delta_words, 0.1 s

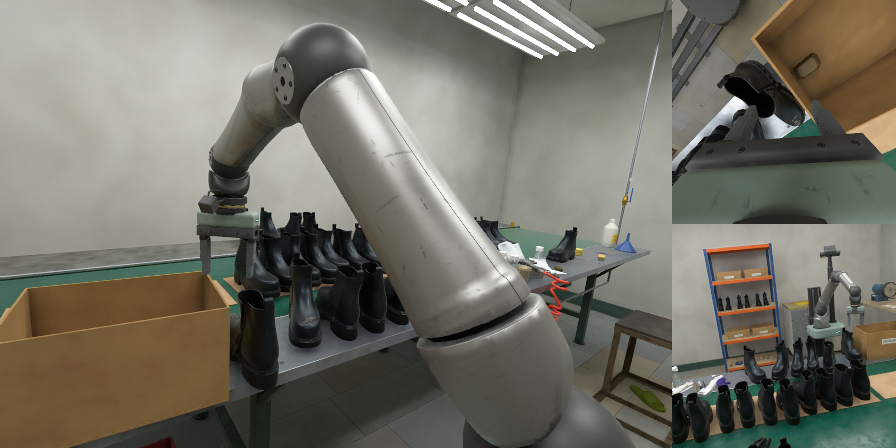R -207 224 668, 0 100 0, -100 0 2, 78. Base. Camera 451, 1 17 99, 100 -6 0

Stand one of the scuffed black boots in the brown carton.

R right 28 up 1 away 10 ccw 19 B500500500
